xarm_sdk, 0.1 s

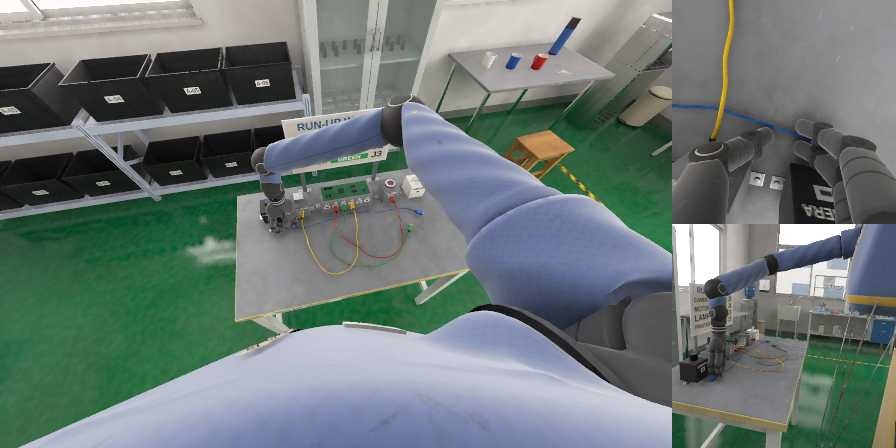R 674 167 23, -1 0 -100, -28 96 0, 27, tips 0 -25 177, 15 24 178, -15 24 178. Camera 127 -8 881, 53 -5 -85, -9 -100 0
arm.set_servo_cartesian([673.6, 167.0, 22.7, -179.9, -0.5, -163.7])
arm.set_gripper_position(148)
arm.move_thumb(0.0, -25.3, 177.0)
arm.move_index(15.2, 23.7, 178.4)
arm.move_middle(-15.2, 23.8, 178.3)

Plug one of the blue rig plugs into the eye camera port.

arm.set_servo_cartesian([657.7, 165.5, 22.7, -179.9, -0.5, -163.7])
arm.set_gripper_position(149)
arm.move_thumb(0.0, -24.5, 177.0)
arm.move_index(15.2, 23.1, 178.5)
arm.move_middle(-15.2, 24.1, 178.5)
